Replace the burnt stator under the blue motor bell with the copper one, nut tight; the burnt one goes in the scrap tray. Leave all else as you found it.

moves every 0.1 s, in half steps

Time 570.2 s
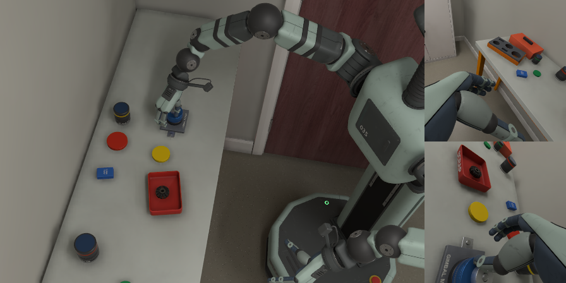C556 R483826492500600500435500424038t516515604i520565605m505566605r492534555e546735505 L555794365433554551539466586081t513510603i518411604m503411605r489410602e655729340

R476500504t496502500
R469500504t497500500
R474498515t499497500
R489498537
R510498546t501497500
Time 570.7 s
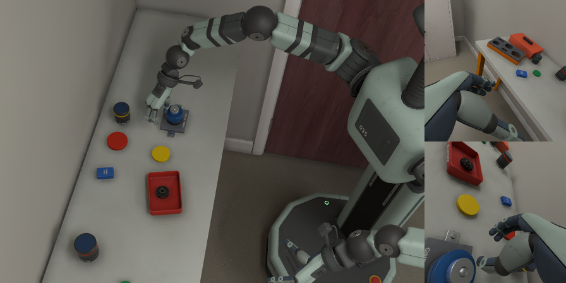C556 R476826495500600500435500424038t512515604i520565605m505566605r492534555e544740509 L555794366433554551539467586081t513510603i518411604m503411605r489410602e655729340

R531498543
R544498527
R552498505
R543496493
hold
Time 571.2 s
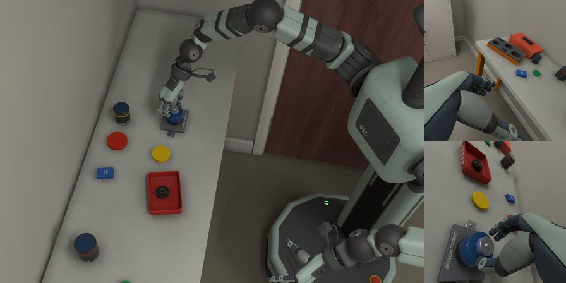C556 R486826502500600500435500424040t513513604i520565605m505566605r492534555e547734510 L555793366433554551539467586081t513510603i518411604m503411605r489410602e655729340

hold
R503500501
hold
hold
Rt500503500i500497500m500497500
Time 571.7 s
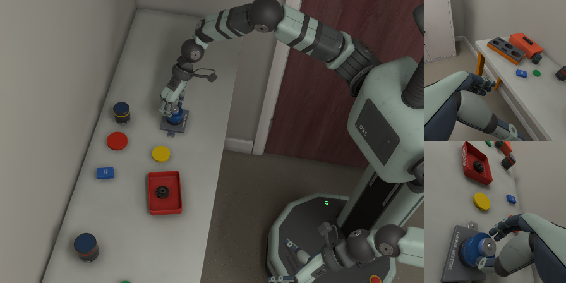C556 R487826502500600500435500424040t513514604i520565605m505566605r492534555e547733509 L555793366433554551539467586081t513510603i518411604m503411605r489410602e655729340

R504500500t500505500i500495500m500496500
Rm500496500
Rt500504500i500495500m500496500
Rt500503500i500496500m500496500
Rt500503500i500496500m500496500
